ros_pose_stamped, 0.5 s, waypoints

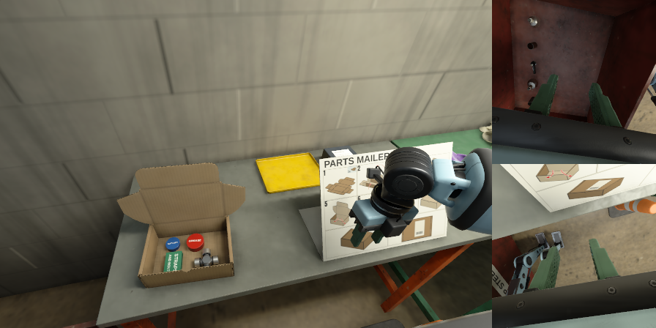R 355 -341 166, 0 0 -100, -1 -100 0, 43. L 134 617 132, 6 1 -100, -2 -100 -1, 46. Base. Head -10 40. Camera 120 -14 635, 75 -13 -64, -17 -98 0
right_pose: {position: {x: 0.3546, y: -0.3409, z: 0.1656}, orientation: {x: 1.000, y: -0.004, z: -0.002, w: 0.000}}
right_gripper: {position: 0.0433}
left_pose: {position: {x: 0.1340, y: 0.6175, z: 0.1320}, orientation: {x: -0.999, y: 0.011, z: -0.030, w: 0.007}}
left_gripper: {position: 0.0456}
base: {forward: 0.0000, left: 0.0000, turn_left: 0.000}
head: {pan: -0.175, tilt: 0.697}

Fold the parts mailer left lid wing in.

right_pose: {position: {x: 0.3546, y: -0.3413, z: 0.1654}, orientation: {x: 1.000, y: -0.004, z: -0.002, w: 0.000}}
left_pose: {position: {x: 0.1342, y: 0.6168, z: 0.1324}, orientation: {x: -0.999, y: 0.011, z: -0.030, w: 0.007}}
base: {forward: -0.0163, left: 0.0324, turn_left: 0.032}
head: {pan: -0.172, tilt: 0.698}
